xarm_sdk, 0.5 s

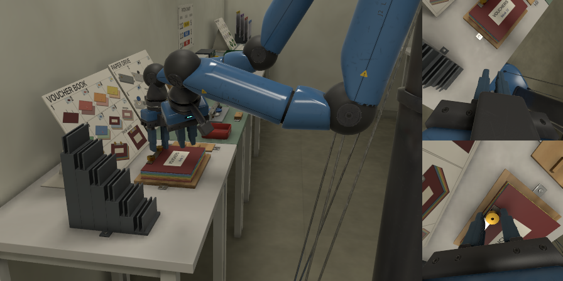R 542 -335 60, 0 0 -100, -83 -56 0, 32. L 445 -18 194, 0 -53 -85, -94 -28 18, 16. Base. Camera 415 933 533, -3 -94 -34, -100 3 0
right.set_servo_cartesian([542.2, -335.1, 60.0, 179.8, 0.1, -55.7])
right.set_gripper_position(292)
left.set_servo_cartesian([445.4, -17.7, 194.2, 168.2, -30.2, -67.4])
left.set_gripper_position(140)
base.move(0.0, 0.0, 0.0)

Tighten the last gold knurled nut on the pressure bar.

right.set_servo_cartesian([542.3, -335.1, 59.5, 179.8, -0.1, -83.3])
right.set_gripper_position(147)
